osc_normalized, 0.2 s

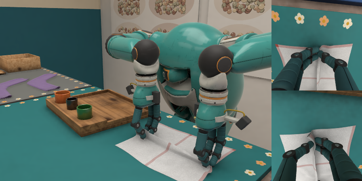R 513 180 17, -2 1 -100, -100 0 2, 0, tips 0 -16 145, 12 2 146, -12 0 146. L 514 382 18, -2 0 -100, 100 0 -2, 0, tips 0 10 145, 12 -1 146, -12 -2 147. Base. Camera 995 633 341, -66 -69 -28, -72 69 0

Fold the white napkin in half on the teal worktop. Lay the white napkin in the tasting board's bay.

[-0.005, 0.002, 0.051, 0.000, 0.000, 0.000, 1.00, 0.000, 0.051, -0.017, 0.000, -0.036, -0.013, 0.000, -0.036, -0.020, -0.002, 0.002, 0.044, 0.000, 0.000, 0.000, 1.00, 0.000, -0.021, -0.009, 0.000, 0.015, -0.005, 0.000, 0.016, -0.004, 0.000, 0.000, 0.000]
